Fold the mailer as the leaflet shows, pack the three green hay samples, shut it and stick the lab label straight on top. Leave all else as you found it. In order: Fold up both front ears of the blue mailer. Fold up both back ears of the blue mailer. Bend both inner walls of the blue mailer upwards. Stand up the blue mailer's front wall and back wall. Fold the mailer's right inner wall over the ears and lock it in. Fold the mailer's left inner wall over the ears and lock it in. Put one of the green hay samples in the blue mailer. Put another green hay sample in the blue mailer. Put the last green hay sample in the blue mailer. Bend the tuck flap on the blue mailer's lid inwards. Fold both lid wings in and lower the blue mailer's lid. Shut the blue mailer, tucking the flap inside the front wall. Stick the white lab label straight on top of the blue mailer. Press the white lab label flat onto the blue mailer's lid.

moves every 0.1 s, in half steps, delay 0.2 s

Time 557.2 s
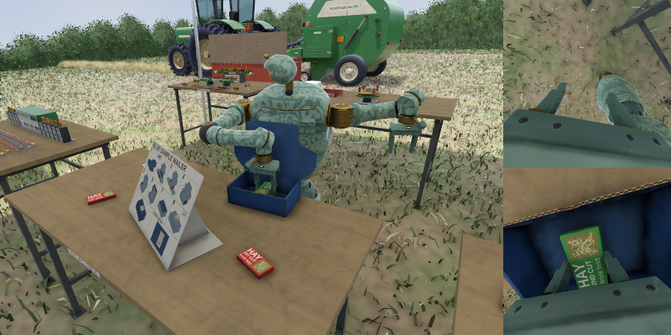C525 R508646504504600500412503547069e450597549 L651617528500600500400500507076e675587591

hold
hold
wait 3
R498466500 L475490491500470500479
R497432497 L449482479500440500475e511496449
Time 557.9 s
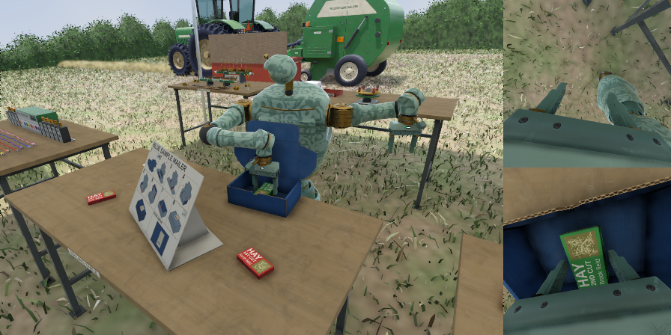C525 R508647504504600500412503547076e450597549 L651617528500600500400500507076e675587591

R497418495 L425474469500434500500e511486421
R494420499500504500478 L406470461500438502500e506482395
R474422507500526500500 L393466456500446502500
R453424517500548500474 L387464453500454500500
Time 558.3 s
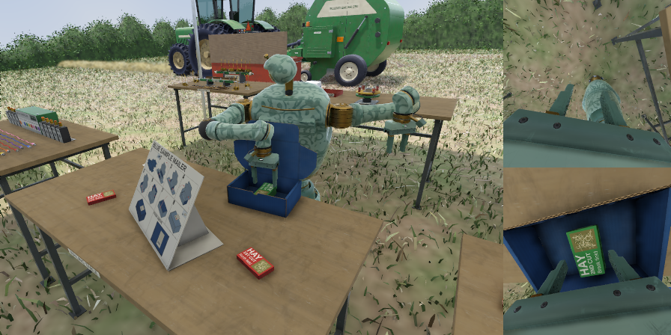C525 R508635503504600500412503547076e450590548 L642614524500600500403500474051e677586581

R446424523502558500500 L383460452498460500500
R445424525502560500479 L383460452498464502500
R445424525502560500500 L383462452500468502500e421494346
R447424525502560500488 L383462452500470502500e410476368
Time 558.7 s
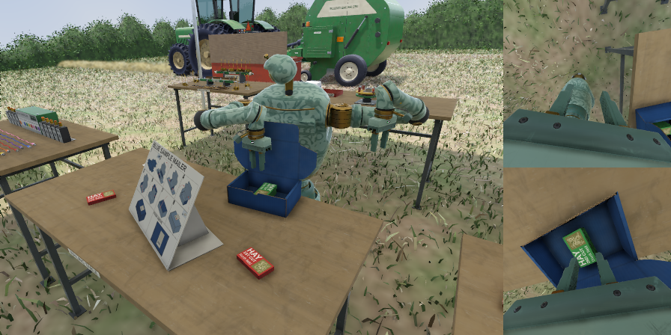C525 R500619506503600499429503570032e444581552 L618606514500600499418499442051e673584549

R462424526502558500500 L385460453498472502500e404458393
R478424524502558500500 L385460453498474500500e406446414
R500424518502558502500 L386462451500476502500e402440432
R515424517500560502500e521438507 L385460453498476502500e403438446
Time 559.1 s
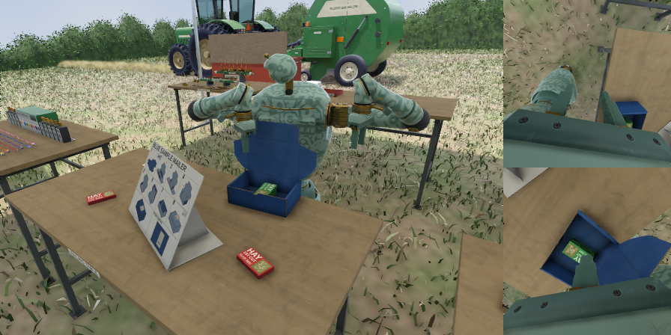C525 R489603511503600499466502594000e438572558 L593598503499600499434499425051e655579519

R524422520500560502500 L387462455498478502500
R524424520502558500500e530432513 L387466463498480502500e397452465
R524430520502558500500e529434517 L398478490500488502500
R529436525500556500500e527442518 L417488517
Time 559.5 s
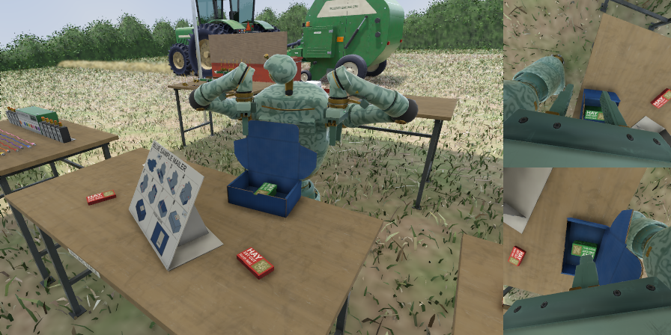C525 R491586515501600499510501599000e442560560 L569590493500600499448499415051e633567506

R538462541500536500500e517462514 L453498519
R546490551500514500500e507484508 L486500507497500503500
R543512548500504500500e501504496
R531522537e496516491 L502498500
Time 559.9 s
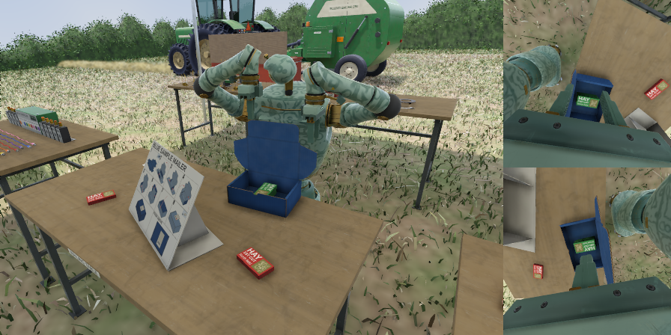C525 R498573521500600500545500589000e447548563 L551587494500600499453499412051e617562502

R514526521
R505524507
hold
R502508500
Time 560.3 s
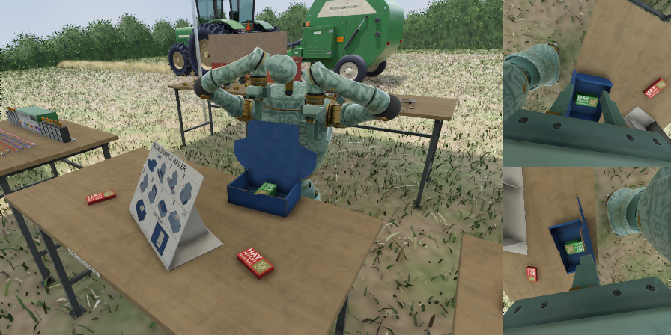C525 R504577529500600500547500588000e447550562 L551587494499600498453497412051e617563502

hold
hold
hold
R493510486
R485510474500498500500
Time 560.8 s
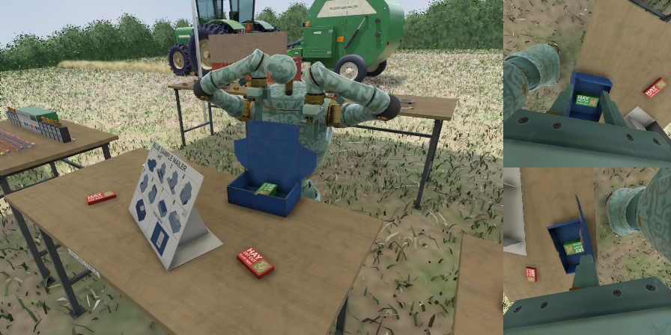C525 R504578529500600500547500588000e446551562 L551587494499600498453497412051e617563502

R480514467
R479518463
R479520463
R479524463
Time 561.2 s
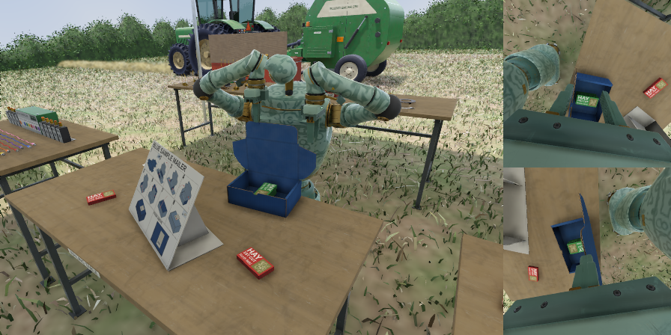C525 R502578524500600500547500588000e446550562 L552587494499600498453497412051e617563502

R480532461
R480542461
R481554465
R484558470
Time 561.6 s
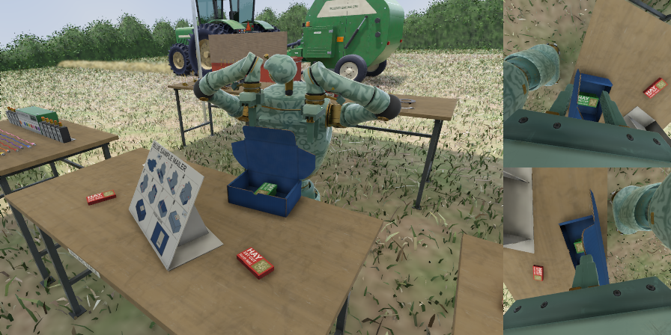C525 R497581515500600499547501588000e447551561 L551587494499600498453497412051e617563502

R487558477
R491558486
R497560495
R500556500
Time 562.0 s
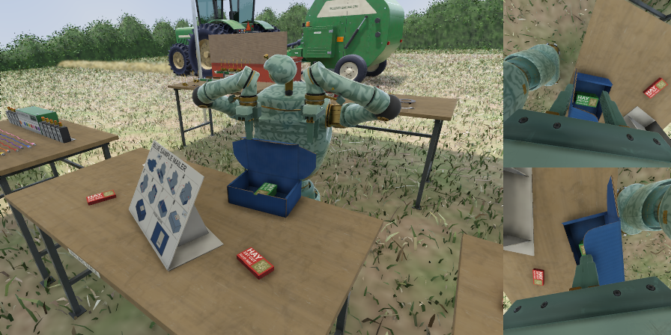C525 R494592509500600500547500588000e445558558 L551587494499600498453497412051e617563502

R500536502
R500508502
R500468502
R501434506500500500510
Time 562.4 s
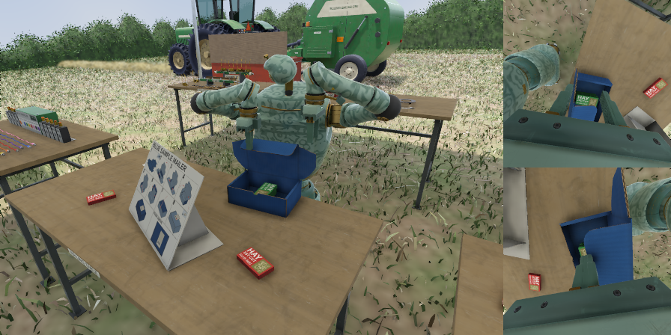C525 R494601509500600500547500588000e443565557 L551587493499600498453497412051e617563502

R498416518500500500507
R490420528502500500528
R461450541504500499500
R432482549505500497535
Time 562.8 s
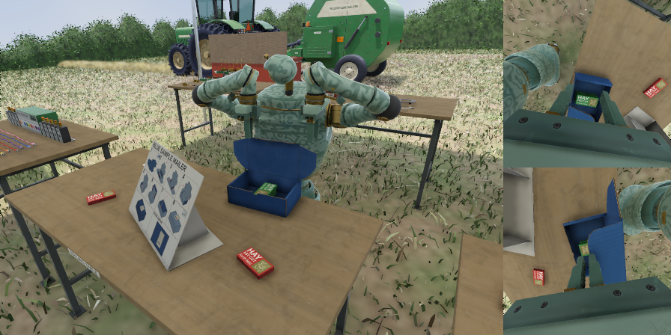C525 R494587511500600500547500588004e445557559 L552587494499600498453497412051e617563502

R422502557507500497500
R431510563507500497500
R459524575
R485534581
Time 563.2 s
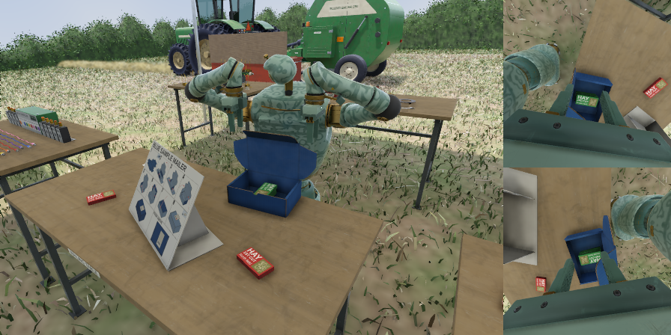C525 R480584522502600503547496588050e436553569 L551587494499600498453497412051e617563502

R497526553
R500510520
hold
hold
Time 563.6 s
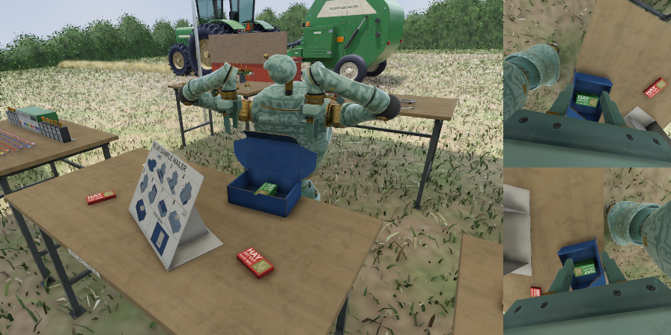C525 R476589534503600504547495588050e425559578 L551587494499600498453497412051e617563502

R511518523 L513518527507494495500e512504501
R519536543498502502495 L524538548512490492495e522518501
R515542536 L520546539e521528496
R507540514500500500495 L509542516504498499495
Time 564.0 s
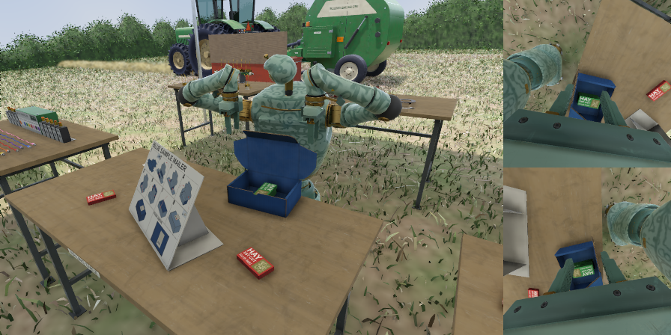C525 R478592537502600504547495588050e425560578 L553590497501600501455501411050e618563502

R502542502500500498500 L503542505
R502542502500500498496 L502542502500500500495
R501540504 L501542504
R502538502500500500471 L502538502500500500472
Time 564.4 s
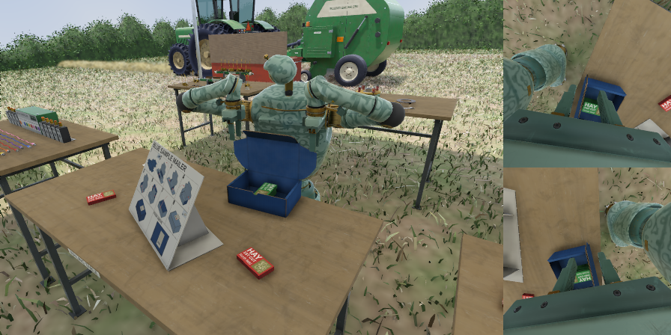C525 R479601540502600504548496588036e422567579 L555599500502600504457504410036e621569501

R502524500 L502524502
hold
L500498502
hold
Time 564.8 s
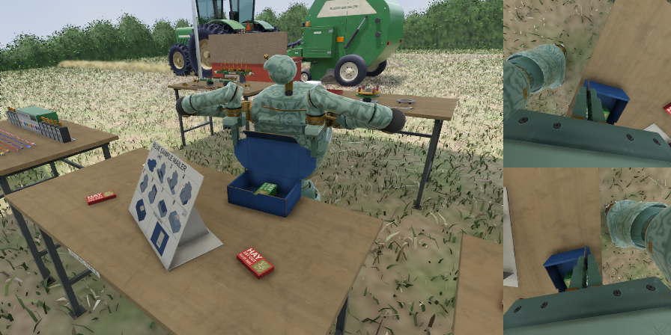C525 R479607541502600504548496588005e421572578 L555606501502600504457504410005e623574500

R500500502
R500500500500498500500 L500500500500502500500
R497500493500484500500 L495500493502516500500
R493500484502468498500 L491500486502532500500
R492500480503460497500 L488500481504540501500
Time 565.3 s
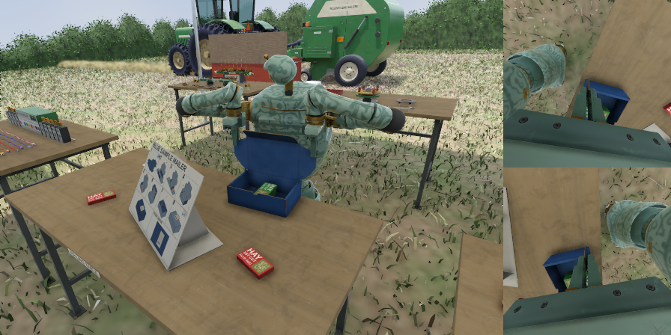C525 R479607541502600504547496588005e421572578 L555606501502600504457504410005e622574500

R492500480501460496500 L485502483504542501500
R494500478500460498500 L485502484504542501500
R498500479500460498500 L483502486504542501500
R500502480501458496500 L483500486503542503500
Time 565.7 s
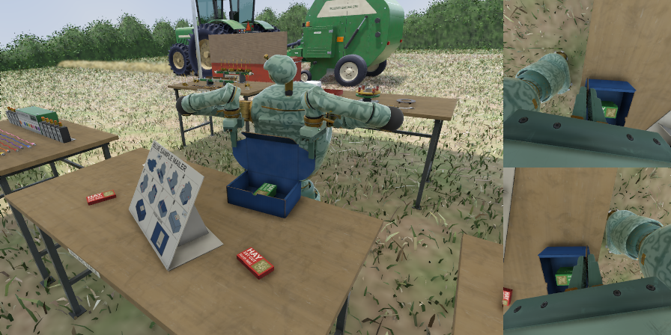C525 R478608537503600506522494597006e421571578 L553606497503600506434506425006e620572500

R500502480501458496500 L482500488503542503500
R503502478501460496500 L480502489503542503500
R505502478501460496500 L479502493505542503500
R507502479499460494500 L478502495505542503500
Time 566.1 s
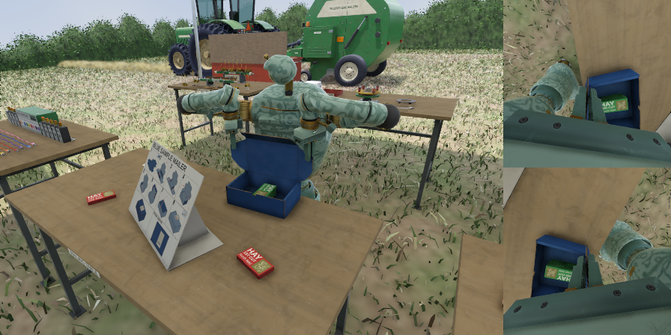C525 R477608532504600508492492599006e423569576 L549607494504600507414508449007e616570499

R507502479499460494500 L478502495503542503500
R508502481501458494500 L478502495503542503500
R508502481500464498510 L478504497503536503509
R508502481493494503500 L478504497497508505500
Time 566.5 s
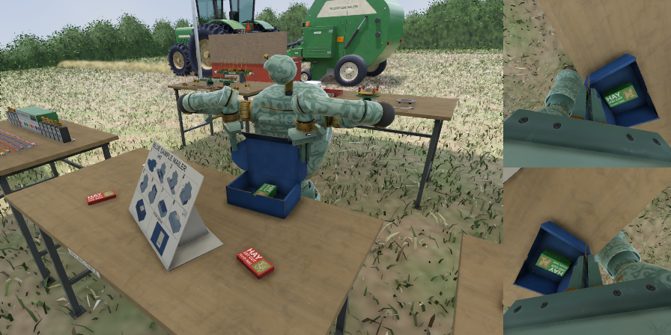C525 R478608528506599509463493593006e425568573 L545607492505599510403507478006e611568499

R508502481487524505509 L480502496488478508510
R506500481482538506500 L483500494484462509500
R506500483480540506508 L483498494485458511507
R506498481481540504500 L480498496487458514500
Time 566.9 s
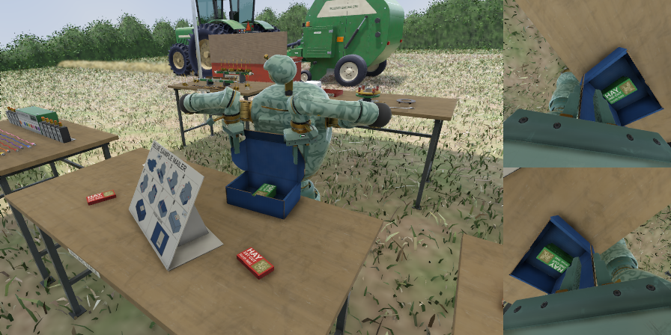C525 R479609524505600507454496589024e427568571 L541608491504600508401504489025e609569498

R506498481481542504500 L480498498485460513500
R507498485481542504500 L484500499484460515500
R506498489479540502500 L485498501486460515500
R506500491479540502500 L489500502488460516500
